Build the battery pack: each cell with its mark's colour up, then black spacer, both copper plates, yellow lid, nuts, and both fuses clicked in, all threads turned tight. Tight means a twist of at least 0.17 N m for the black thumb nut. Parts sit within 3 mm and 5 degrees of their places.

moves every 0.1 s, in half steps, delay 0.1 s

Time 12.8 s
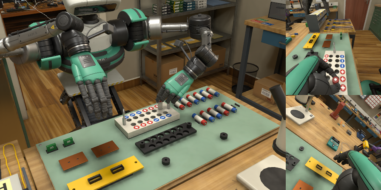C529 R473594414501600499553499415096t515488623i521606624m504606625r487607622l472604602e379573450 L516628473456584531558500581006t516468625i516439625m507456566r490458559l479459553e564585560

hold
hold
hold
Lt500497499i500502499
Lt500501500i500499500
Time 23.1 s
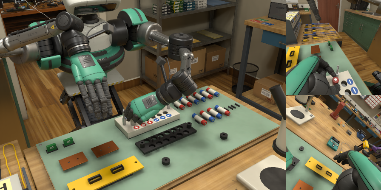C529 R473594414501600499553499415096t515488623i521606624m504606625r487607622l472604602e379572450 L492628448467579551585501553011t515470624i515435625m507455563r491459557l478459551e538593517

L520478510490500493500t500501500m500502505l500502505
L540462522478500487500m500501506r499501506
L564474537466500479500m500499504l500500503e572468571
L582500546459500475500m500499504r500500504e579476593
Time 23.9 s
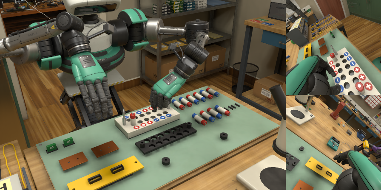C529 R473594414501600500553499415096t515488623i521606624m504606625r487607622l472604602e379573450 L519627460495600507585500553011t515471624i516434626m507456573r490460566l479461559e561586548

L579508544454500471500l500500501e531506616
L581508545454500471500e522510618
L581510545454500471500e511514617
L580510542454500471500
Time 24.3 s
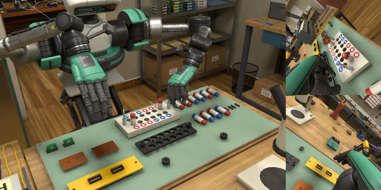C529 R473594414501600500553499415096t515488623i521606624m504606625r487607622l472604602e379573450 L537628468516595473585500553011t515471624i516434626m507456574r490460566l479461559e566588573

L581514543454500471500
L583518544456500471500
L585524545459500475500
L584532542464500478500
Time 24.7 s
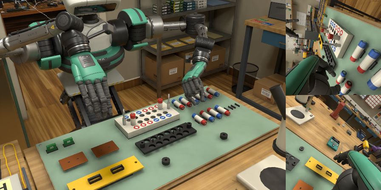C529 R473594415501600500553499415096t515488623i521606624m504606625r487607622l472604602e379572450 L555631475534576445585501553011t515471624i516434626m507456574r490460566l479461559e563591597

L581540538471498481500
L572540534479498485500
L546528521487500491500
L517510506
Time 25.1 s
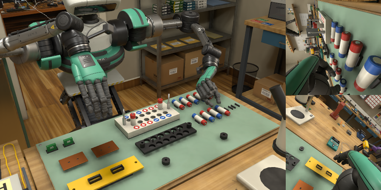C529 R473594415501600499553499415096t515488623i521606624m504606625r487607622l472604602e379572450 L570638482542562433584501554011t515471624i516434626m507456574r490460566l479461559e559591607

hold
hold
hold
hold
L499514497500494500500
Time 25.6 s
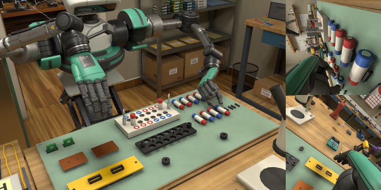C529 R473594414501600499553499415096t515488623i521606624m504606625r487607622l472604602e379572450 L570638482542561433584501554011t515471624i516434626m507456574r490460566l479461559e559591607

L500528496500490500500
L499522497500492500500
L500508500
Li499498500
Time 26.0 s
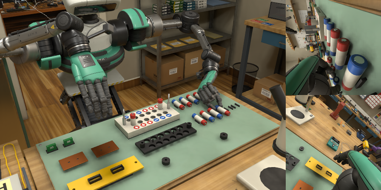C529 R473594415501600499553499415096t515488623i521606624m504606625r487607622l472604602e379572450 L570642481545561435582501558010t515471624i516437625m507456574r490460566l479461559e559592606

hold
Li499497500
Li499497501
Lt500495500i500502501
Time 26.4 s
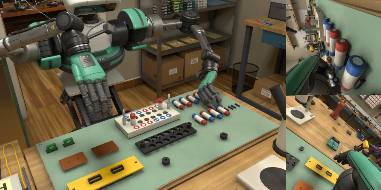C529 R473594415501600499553499415096t515488623i521606624m504606625r487607622l472604602e379572450 L570642481545561435582501558010t515471624i515437625m507456574r490460566l479461559e559592606

hold
Lt500495500i501505500
Lt500500499i501507500
Lt501495498i501505498
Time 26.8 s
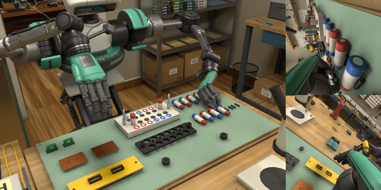C529 R473594414501600499553499415096t515488623i521606624m504606625r487607622l472604602e379572450 L570642481545561435582501558007t515469625i515438626m507456574r490460566l479461559e559592606

Lt501490497i501509497m500500498r500499498l500499498
Lt502485496i502511495m500500497r500500497l501500497
Lm500500497r500500497l501499497
L498486499502500501500m500500497r500500497l501499497
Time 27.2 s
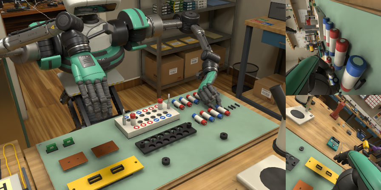C529 R473594414501600499553499415096t515488623i521606624m504606625r487607622l472604602e379572450 L571642481545561435582501558005t515468624i516440625m507456572r490460564l479461557e559592606

L495460497504500502500m500500497r500500497
L481432493509500504500m500500497r500500497l500500498
L465414489519500512500m500500497r500500497l500500498
L452404485525500517500
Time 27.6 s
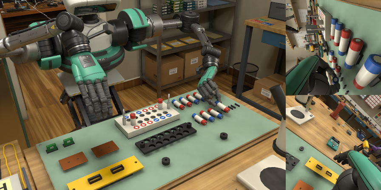C529 R473594415501600499553499415096t515488623i521606624m504606625r487607622l472604602e379572450 L568633480543566438582500558005t515467624i516439625m507456568r490460560l479460554e560591605

L447402480529500519500m500500497r500499497l500499498
L441406479533502523500e526482426
L434416476538502526500m500500497l500499498e524470407
L428432475544502529500e519466391
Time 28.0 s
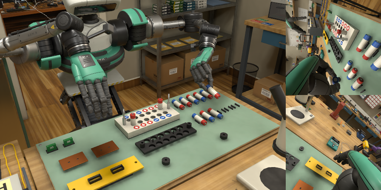C529 R473594414501600499553499415096t515488623i521606624m504606625r487607622l472604602e379572450 L556613477531584455582500557005t515467624i516439625m507456565r490459557l478459552e565587590

L422452472547502532500m500499498r500499499e510466386
L420470471548502533500
L423482471548502533500
L425494471549502531500r499499499
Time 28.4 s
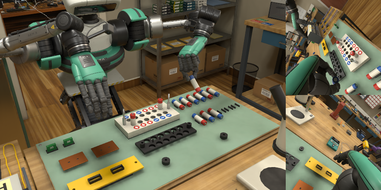C529 R473594414501600499553499415096t515488623i521606624m504606625r487607622l472604602e379572450 L539605472510599487583499555005t515467624i516439625m507455563r490458557l478458551e565581566

L425498471547502532500
L423502471547502532500
L422504472547502532500e467498410
L420506471546502529500e461500416
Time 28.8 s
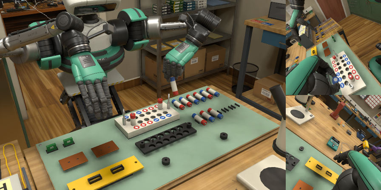C529 R473594414501600499553499415096t515488623i521606624m504606625r487607622l472604602e379572450 L521605468487597522584499554005t515467624i516439625m507455563r490458556l478458551e559580545

L417514470544500529500
L418528472537500525500
L430546479525500517500
L451560487513500511500
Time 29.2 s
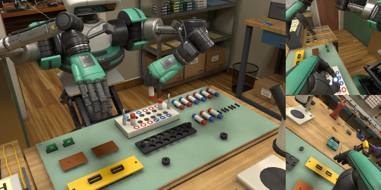C529 R473594414501600499553499415096t515488623i521606624m504606625r487607622l472604602e379572450 L503608463470582549585500553005t515467624i516439625m507455563r490458556l478458551e551585531

L476570495504500504500e496532491
L493562501e502522501
L499532502
L500508500
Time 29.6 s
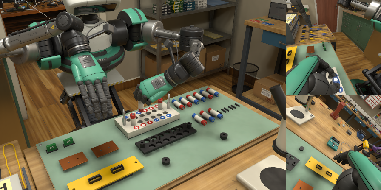C529 R473594414501600499553499415096t515488623i521606624m504606625r487607622l472604602e379572450 L499621462468579552585500553005t515467624i516439625m507455563r490458556l478458551e551590530

hold
hold
L500498500502500496500
L502500501503500495500
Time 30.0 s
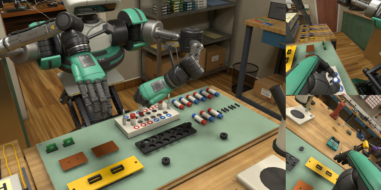C529 R473594414501600499553499415096t515488623i521606624m504606625r487607622l472604602e379572450 L499622462468579552585500553005t515467624i516439625m507455563r490458556l478458551e551590530

L500502500
L500504500
L499508502
L499512502
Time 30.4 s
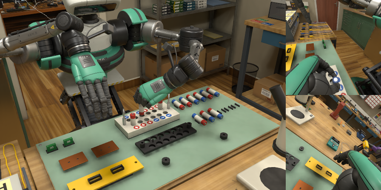C529 R473594414501600499553499415096t515488623i521606624m504606625r487607622l472604602e379572450 L499622462469579553585497553005t515467624i516439625m507455563r490458556l478458551e551590529

L500518500
L500522500
L500522500
L499516502
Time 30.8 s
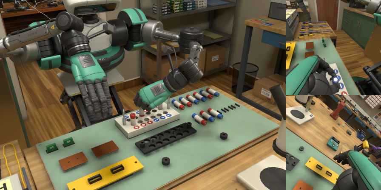C529 R473594414501600499553499415096t515488623i521606624m504606625r487607622l472604602e379572450 L499626462469579553585497553005t515467624i516439625m507455563r490458556l478458551e551592529

L500508500
hold
hold
hold
